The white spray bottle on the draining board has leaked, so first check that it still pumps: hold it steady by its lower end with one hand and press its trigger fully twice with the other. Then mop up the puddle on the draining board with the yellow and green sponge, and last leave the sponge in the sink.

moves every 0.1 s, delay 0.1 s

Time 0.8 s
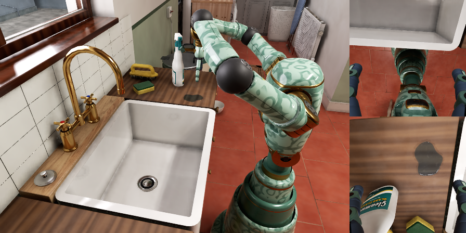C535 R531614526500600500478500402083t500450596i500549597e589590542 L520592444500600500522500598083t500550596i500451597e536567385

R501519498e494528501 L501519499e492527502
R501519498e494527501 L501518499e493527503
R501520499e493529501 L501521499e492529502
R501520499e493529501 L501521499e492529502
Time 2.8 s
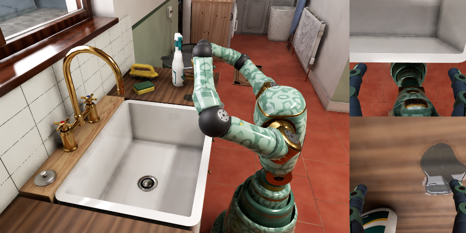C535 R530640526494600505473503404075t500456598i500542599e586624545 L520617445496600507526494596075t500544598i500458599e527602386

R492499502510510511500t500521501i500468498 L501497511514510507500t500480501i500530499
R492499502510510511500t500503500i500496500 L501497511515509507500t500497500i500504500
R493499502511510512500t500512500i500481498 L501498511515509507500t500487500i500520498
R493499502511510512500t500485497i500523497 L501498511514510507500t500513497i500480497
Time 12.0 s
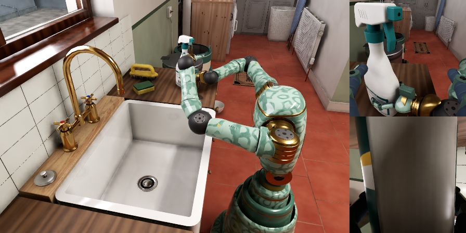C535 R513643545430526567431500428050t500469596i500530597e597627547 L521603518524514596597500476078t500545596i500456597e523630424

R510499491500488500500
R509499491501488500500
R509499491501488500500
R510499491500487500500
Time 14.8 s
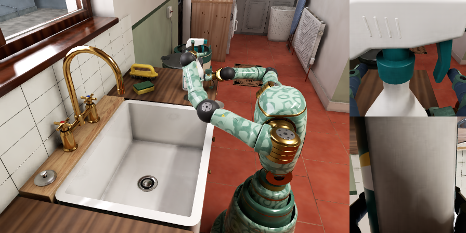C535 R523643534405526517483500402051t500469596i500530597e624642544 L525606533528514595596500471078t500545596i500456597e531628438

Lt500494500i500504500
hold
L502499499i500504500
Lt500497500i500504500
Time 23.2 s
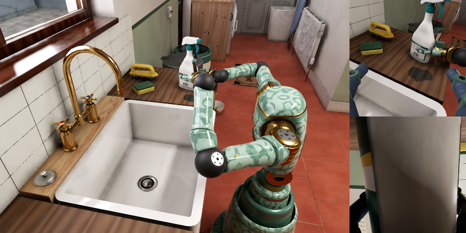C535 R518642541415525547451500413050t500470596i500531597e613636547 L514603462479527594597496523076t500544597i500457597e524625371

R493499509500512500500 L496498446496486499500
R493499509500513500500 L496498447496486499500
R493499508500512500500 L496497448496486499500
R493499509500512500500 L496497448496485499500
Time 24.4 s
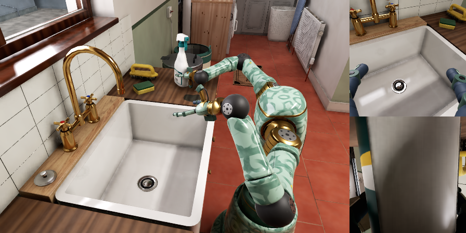C535 R509643553452525584413500450050t500469596i500531597e587623545 L507601400434542563569499573076t500544597i500457597e558628336

R493499509500512500500 L501499498
R494499509500511500500
R495499508500509500500
R497499506500506500500
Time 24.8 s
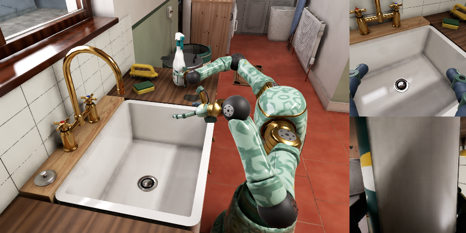C535 R506643556465525590407500464050t500469596i500531597e579622542 L506601399433542562568500574076t500544597i500457597e559628336

R498499504500504500500
hold
hold
hold
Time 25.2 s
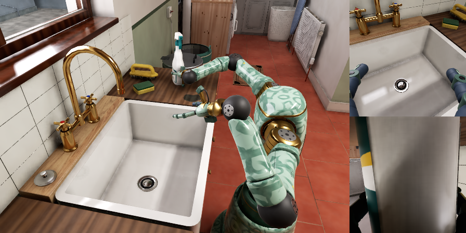C535 R505643558471525592404500470050t500469596i500531597e575622540 L506600399433542562568500573076t500544597i500457597e559628336

hold
hold
R502499501
L501500501
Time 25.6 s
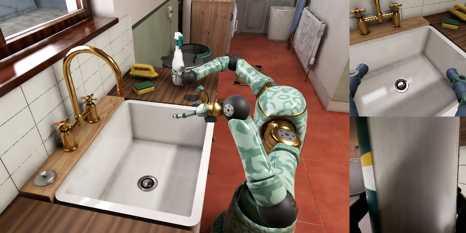C535 R505643558471525592405500470050t500470596i500531597e576622540 L506600399433542562568500573076t500544597i500457597e559628336

hold
R501500501
hold
R501499500
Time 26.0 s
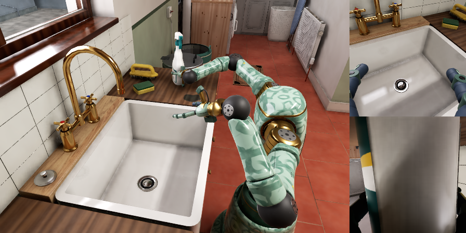C535 R505643558471525592405500470050t500469596i500531597e576622541 L506601399433541562568500573076t500544597i500457597e559628336

hold
Rt500515498i500476495
Rt500501500i500500501
Rt500498500i500502500 L502499500
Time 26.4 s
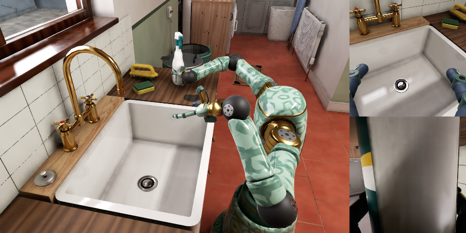C535 R505643558471525592405500470051t500469596i500531597e576622541 L506601399433542562568500573076t500544597i500457597e559628336

Rt500496500i500504500
Rt500490500i500509500
Rt500484500i500517499 L501499500
Rt500488501i500513500
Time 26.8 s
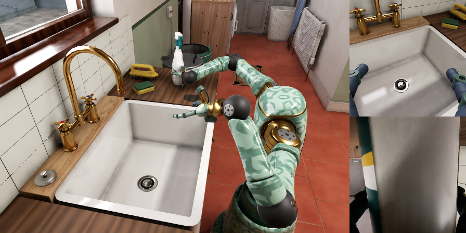C535 R505643558471525592405500470065t500462596i500538597e576622541 L507601399433542562568500573076t500544597i500457597e559628336

Rt500493500
hold
hold
R503498494
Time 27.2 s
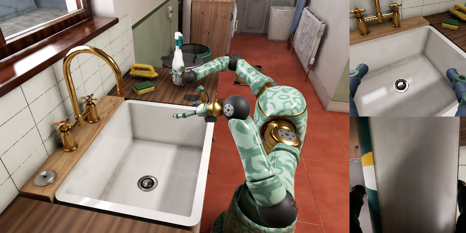C535 R505643558471525592405500470083t500452597i500549597e576622541 L507601399433542562568500573076t500544597i500457597e559628336

R507495483
R510491469e494492495
R511489456499499499500e490488492
R504492454498495495500
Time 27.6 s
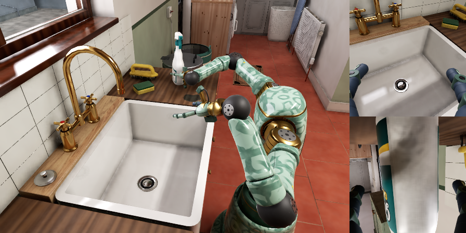C535 R507641551471525592405500470083t500451596i500548597e575620540 L507601400433542562568500573076t500544597i500457597e559628336

R493500462496490491500
R485507469495488489500
R481509473494487488500
R480509475494486487500
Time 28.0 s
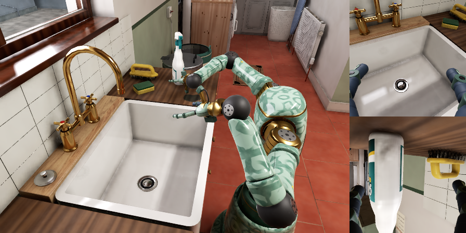C535 R503641532462536585411511456083t500451596i500548597e569617536 L506601399433542562568500573076t500544597i500457597e558628336

R481509475494486488500
R481508477494486489500e487497489
R481507481495485489500
R482505485495485490500
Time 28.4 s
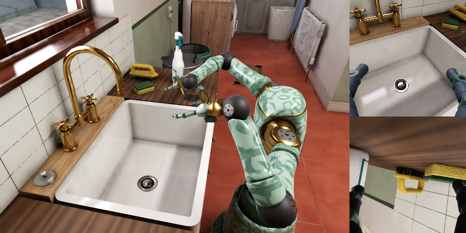C535 R494645521453550572425521437083t500451596i500548597e563616531 L506601399433541562568500573076t500544597i500457597e559628336

R482504490494484491500
R482501495493483493500
R483500500493483495500
R485498506493483496500
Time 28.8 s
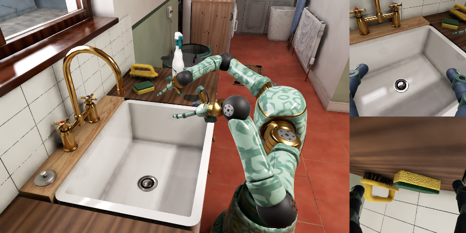C535 R486647517446562557443523421083t500451596i500548597e561617530 L506601399433541562568500573076t500544597i500457597e559628336

R485497511494482497500
R486496515493482498500
R487494519493482499500
R488493522493483500500
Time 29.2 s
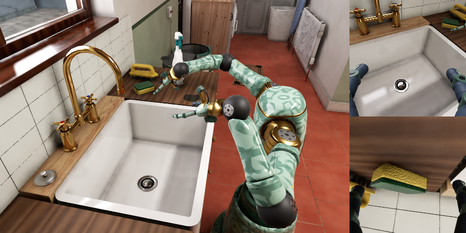C535 R478646522436570531471515406083t500451596i500548597e564619533 L507601399433541562568500573076t500544597i500457597e559628336

R488492523493483501500
R489493521493484501500
R491495517494486501500
R493495513496489501500
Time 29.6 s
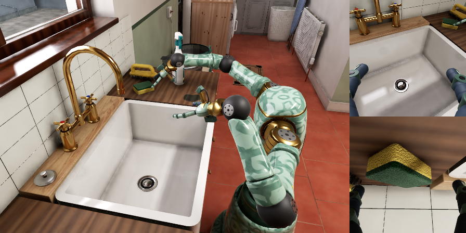C535 R472643531430571507494504400083t500451596i500548597e565622535 L507601399433542562568500573076t500544597i500457597e559628336

R495496509498493501500
R498498505499496500500
R500499502499498500500
hold
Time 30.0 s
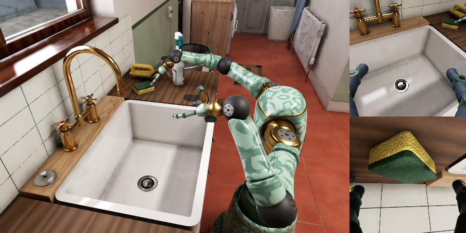C535 R470642534429571498504501400083t500451596i500548597e563623533 L507601399433542562568500573076t500544597i500457597e559628336

hold
R492506503500499500500t500499500
R482514506
R481519505500499500500
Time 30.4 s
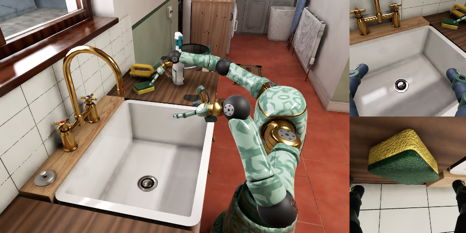C535 R467644535429571497505500400083t500451596i500548597e561624532 L507601399433541562568500573076t500544597i500457597e559628336

R485520503
R491517501
R496513500
R499507499
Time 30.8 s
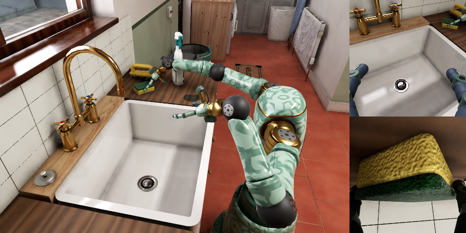C535 R461652536429571496506500400083t500450596i500549597e554629526 L506601399433542562568500573076t500544597i500457597e559628336

hold
hold
Rt500501500
Rt500505500i500494500
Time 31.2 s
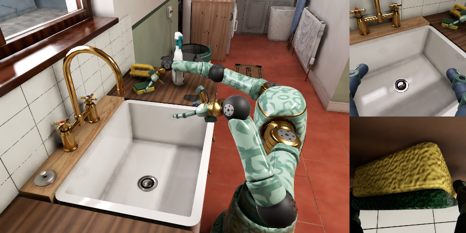C535 R460654536429571496506500400083t500450596i500549597e553630525 L507601399433541562568500573076t500544597i500457597e559628336

Rt500512500i500488500
Rt500512500i500488500
Rt500511500i500488500
Rt500508500i500488500
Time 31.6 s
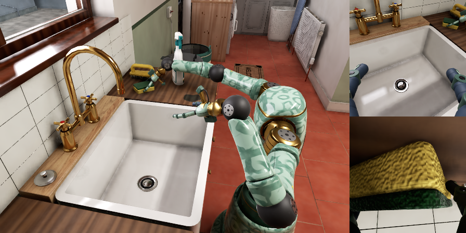C535 R460654536429571496506500400069t500461596i500541597e553630525 L507601399433542562568500573076t500544597i500457597e559628336

R502499500t500507500i500494500
Rt500506500i500494500
Rt500506500i500494500
Rt500501500
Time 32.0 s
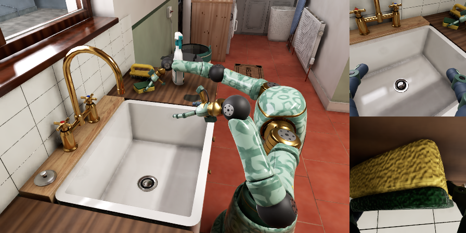C535 R460654536429571496506500400062t500466596i500539596e553630525 L507601399433541562568500573076t500544597i500457597e559628336

Rt500501500
Rt500496500i500493501
hold
Ri500493501
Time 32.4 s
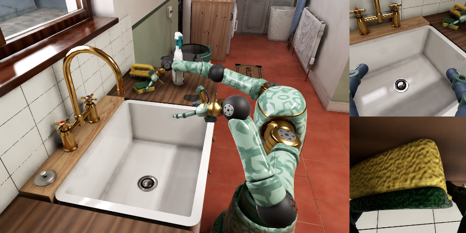C535 R460654536429571496506500400064t500463596i500538596e553630525 L507601399433541562568500573076t500544597i500457597e559628336

Rt500506501i500492501
Rt500512501i500485500
Rt500516500i500479499
hold
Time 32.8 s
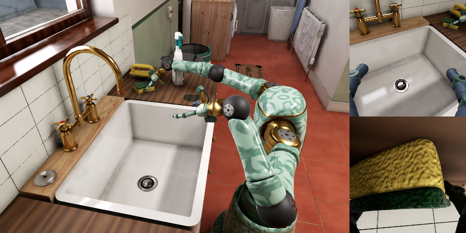C535 R460654536429571496506500400058t500465596i500534597e553630525 L507601399433541562568500573076t500544597i500457597e559628336

Rt500511499i500482498
Rt500510499i500483497
Rt500510499i500483497
Rt500511499i500483497
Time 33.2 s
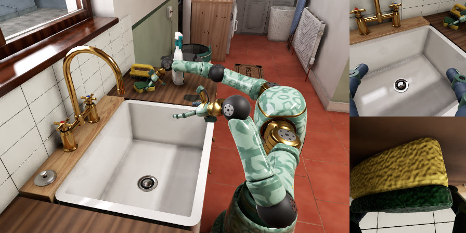C535 R460654536429571496506500400046t500472596i500528597e553630525 L507601399433541562568500573076t500544597i500457597e559628336

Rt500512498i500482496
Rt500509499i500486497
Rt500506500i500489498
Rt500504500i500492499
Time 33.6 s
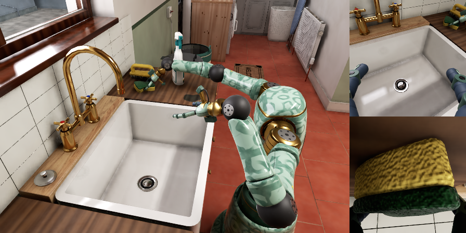C535 R460654536429571496506500400040t500475596i500526597e553630525 L507601399433541562568500573076t500544597i500457597e559628336

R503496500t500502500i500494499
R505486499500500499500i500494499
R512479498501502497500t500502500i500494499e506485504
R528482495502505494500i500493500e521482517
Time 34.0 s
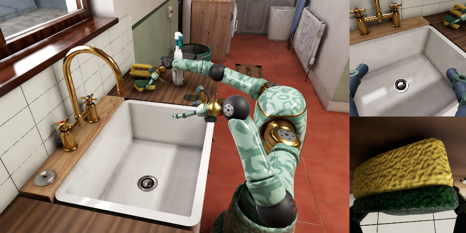C535 R461650536430572496505500400046t500473596i500530597e553628525 L506601399433542562568500573076t500544597i500457597e559628336

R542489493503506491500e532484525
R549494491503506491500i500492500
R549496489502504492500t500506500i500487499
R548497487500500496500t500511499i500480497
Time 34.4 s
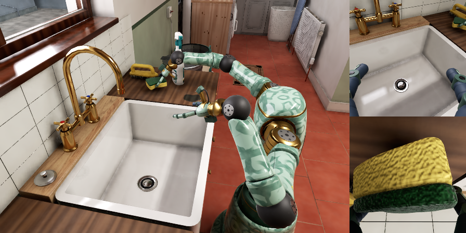C535 R479646533439579505497504400050t500472596i500532597e566621535 L507601400433541562568500573076t500544597i500457597e558628336

R547499485499496499500t500515498i500474495
R546501483499493503500t500513498i500478496
R546502482498490505500t500508499i500485498
R546502481497489506500t500504500i500490499
